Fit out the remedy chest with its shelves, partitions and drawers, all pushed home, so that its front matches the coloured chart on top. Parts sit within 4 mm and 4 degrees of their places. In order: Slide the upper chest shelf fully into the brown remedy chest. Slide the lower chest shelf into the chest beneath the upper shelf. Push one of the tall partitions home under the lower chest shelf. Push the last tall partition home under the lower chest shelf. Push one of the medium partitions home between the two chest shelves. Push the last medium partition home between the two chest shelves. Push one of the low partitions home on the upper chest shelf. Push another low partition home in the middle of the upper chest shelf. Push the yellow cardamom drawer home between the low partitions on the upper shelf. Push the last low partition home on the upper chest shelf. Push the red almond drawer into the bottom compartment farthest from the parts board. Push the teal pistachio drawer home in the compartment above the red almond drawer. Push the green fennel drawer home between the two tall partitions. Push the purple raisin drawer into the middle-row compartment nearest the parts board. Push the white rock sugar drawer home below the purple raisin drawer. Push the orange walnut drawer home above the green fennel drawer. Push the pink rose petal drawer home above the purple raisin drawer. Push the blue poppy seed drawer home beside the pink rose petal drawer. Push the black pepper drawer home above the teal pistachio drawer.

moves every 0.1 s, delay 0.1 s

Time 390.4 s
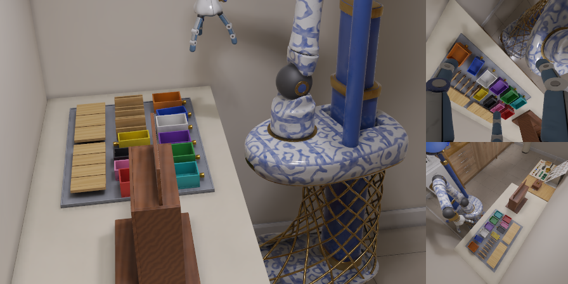C530 R486689738501600500538499407142t500418647i571541647m429541647e563629714

hold
R500498500
R500492500e500492500
R500484500e500483500
R500477500e500479500
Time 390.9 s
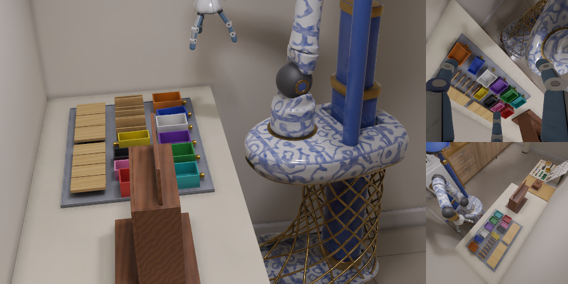C530 R486685738500600500538500407142t500418647i571541647m429541647e563625714

R500475500e500479500
R500476500e500479500
R500478500e500479500
R500480500e500479500
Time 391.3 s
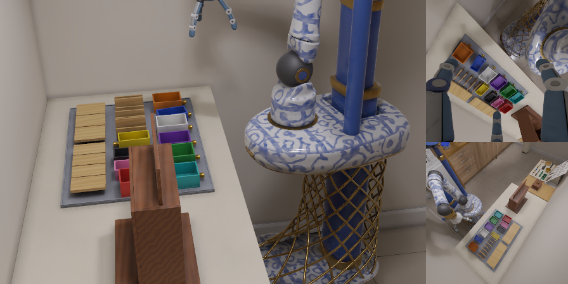C530 R486675738500600500538500407142t500418647i571541647m429541647e563616714

R500480500e500479500
R500480500e500479500
R500483500e500479500
R500490500e500484500
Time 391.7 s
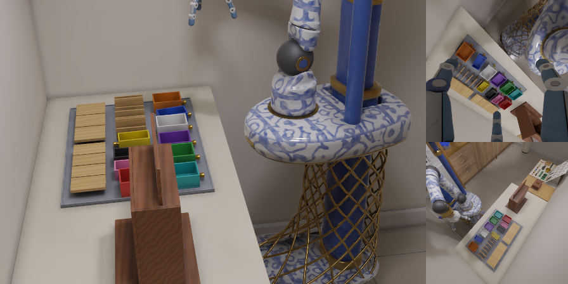C530 R486666738500600500538499407142t500418647i571541647m429541647e563607714

hold
hold
hold
hold
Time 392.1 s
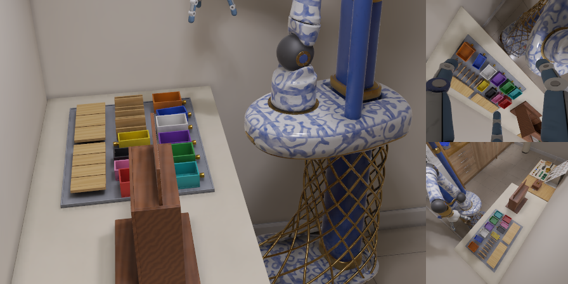C530 R486666738501600500538499407142t500418647i571541647m429541647e563605714

hold
B502498496
B507490484
B513478466
B519468451
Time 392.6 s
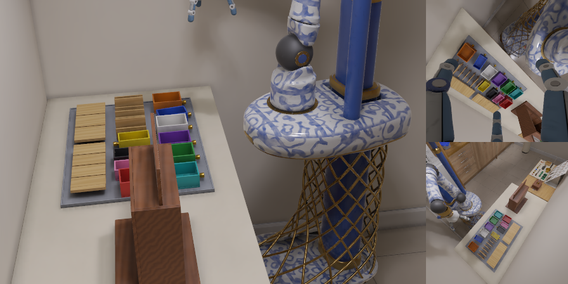C530 R484665742500600500535500406142t500418647i571541647m429541647e559605717

B523463442
B523463441
B520466446
B516474459
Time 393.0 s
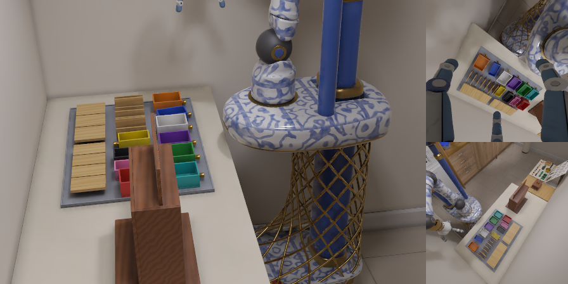C530 R476666768501600500518499402142t500418647i571541647m429541647e545605730

R501499500 B510485476
hold
hold
hold
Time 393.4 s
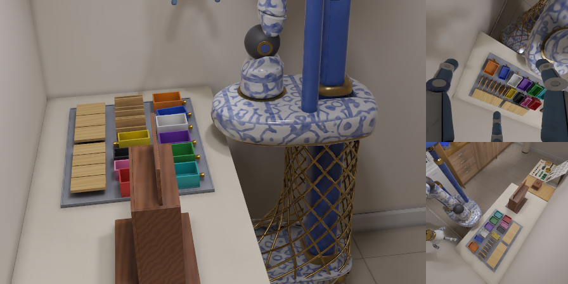C530 R475666777500600499512499401142t500418647i571541647m429541647e542605733

hold
hold
hold
R495505492500503500500
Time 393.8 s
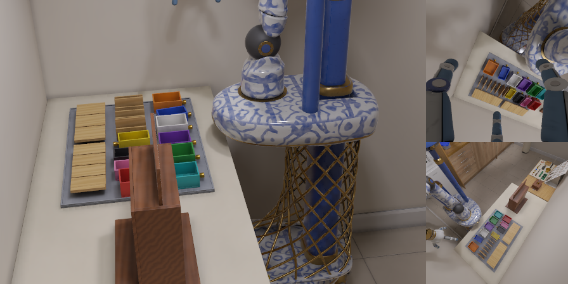C530 R475666777500600500512499401142t500418647i571541647m429541647e542605733

R488511484500506500500
R480518473500510500500
R474524463500513500500
R471527458499515501500
